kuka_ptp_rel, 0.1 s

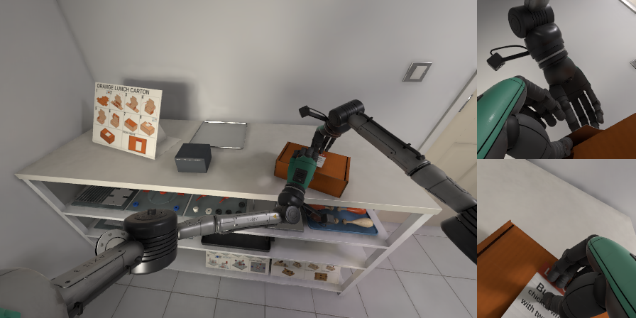R joints 73 26 -56 63 43 -71 44, 694 -185 995, 0 11 -99, 98 -21 -2, 13, tips 15 32 124, 21 61 125, 4 59 124, -13 62 122, -28 64 109. L joints 57 3 -85 66 -73 -55 124, 616 -160 1009, 90 -35 -27, -25 9 -96, 23, tips 16 -26 124, 21 -64 125, 4 -64 126, -12 -64 122, -27 -66 109. Torso joints 301. Base. Head 9 33. Camera 118 13 1370, 79 12 -60, 15 -99 -1

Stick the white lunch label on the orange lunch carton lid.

R: PTP_REL {A1 0.06, A2 -0.17, A3 -0.05, A4 -0.19, A5 -0.06, A6 0.03, A7 0.01}
R: GRIP(16.8)
R: SET_middle({middle_x -0.4, middle_y 1.0, middle_z 0.4})
L: PTP_REL {A1 -0.27, A2 4.29, A3 0.10, A4 6.37, A5 1.91, A6 -0.12, A7 -2.54}
L: GRIP(22.3)
L: SET_thumb({thumb_x -0.2, thumb_y 1.2, thumb_z 0.7})
L: SET_index({index_x 0.0, index_y -2.3, index_z 0.1})
L: SET_middle({middle_x 0.0, middle_y -2.3, middle_z 0.4})
L: SET_ring({ring_x 0.0, ring_y -3.2, ring_z 0.2})
L: SET_little({little_x 0.0, little_y -3.2, little_z 0.0})
